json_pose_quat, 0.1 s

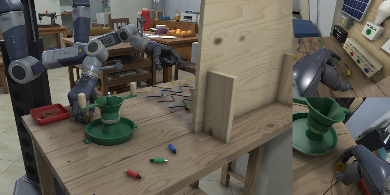R 422 -226 834, 0 0 -100, 7 -100 0, 27, tips 15 26 123, 24 68 124, 6 69 124, -10 40 62, -21 40 55. L 618 58 971, 58 -55 -60, -69 -73 0, 50, tips 15 -2 124, 15 -91 126, 6 -43 74, -10 -40 66, -22 -39 59. Base. Camera 947 -855 1209, -40 84 -36, 90 43 0
{"right": {"position": [0.422, -0.226, 0.834], "rotation": [0.001, 0.999, 0.033, -0.001], "gripper": 0.027, "thumb": [0.015, 0.026, 0.123], "index": [0.024, 0.068, 0.124], "middle": [0.006, 0.069, 0.124], "ring": [-0.010, 0.040, 0.062], "little": [-0.021, 0.040, 0.055]}, "left": {"position": [0.618, 0.058, 0.971], "rotation": [0.165, 0.830, -0.332, 0.416], "gripper": 0.050, "thumb": [0.015, -0.002, 0.124], "index": [0.015, -0.091, 0.126], "middle": [0.006, -0.043, 0.074], "ring": [-0.010, -0.040, 0.066], "little": [-0.022, -0.039, 0.059]}, "base": [0.000, 0.000, 0.000]}

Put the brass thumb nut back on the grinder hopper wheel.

{"right": {"gripper": 0.011, "thumb": [0.016, 0.031, 0.122], "index": [0.023, 0.064, 0.124], "middle": [0.006, 0.065, 0.124], "ring": [-0.010, 0.040, 0.060], "little": [-0.021, 0.040, 0.053]}, "left": {"thumb": [0.016, -0.002, 0.124], "little": [-0.021, -0.039, 0.059]}}
